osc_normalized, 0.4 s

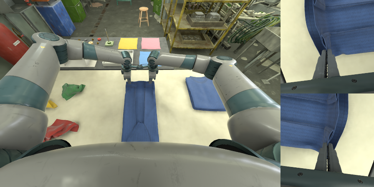R 643 -88 916, 7 0 -100, 100 0 7, 3. L 640 92 917, 7 0 -100, -100 0 -7, 3. Base. Head 0 58. Camera 127 0 1558, 53 0 -85, 0 -100 0

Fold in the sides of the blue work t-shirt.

[-0.120, -0.002, 0.092, -0.001, -0.095, 0.001, 1.00, -0.125, -0.003, 0.091, -0.001, -0.097, 0.000, 1.00, 0.000, 0.000, 0.000, 0.000, 0.000]
